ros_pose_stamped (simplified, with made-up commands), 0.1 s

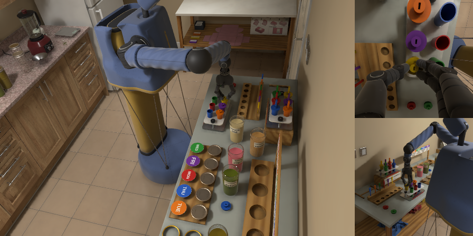R 555 34 134, 0 -1 -100, -98 -20 1, 15, tips 0 -22 177, 15 15 177, -15 17 177. Base. Camera 1188 -1379 1397, -44 59 -68, 86 50 -11
pose: {position: {x: 0.5549, y: 0.0341, z: 0.1341}, orientation: {x: 0.775, y: -0.632, z: 0.001, w: 0.004}}
gripper: {position: 0.0152}
thumb: {thumb_x: 0.0000, thumb_y: -0.0221, thumb_z: 0.1773}
index: {index_x: 0.0152, index_y: 0.0146, index_z: 0.1773}
middle: {middle_x: -0.0152, middle_y: 0.0166, middle_z: 0.1774}
base: {forward: 0.0000, left: 0.0000, turn_left: 0.000}

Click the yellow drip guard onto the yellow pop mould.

pose: {position: {x: 0.5551, y: 0.0337, z: 0.1338}, orientation: {x: 0.776, y: -0.631, z: -0.001, w: 0.003}}
gripper: {position: 0.0230}
thumb: {thumb_x: 0.0000, thumb_y: -0.0249, thumb_z: 0.1773}
index: {index_x: 0.0152, index_y: 0.0201, index_z: 0.1773}
middle: {middle_x: -0.0152, middle_y: 0.0211, middle_z: 0.1774}
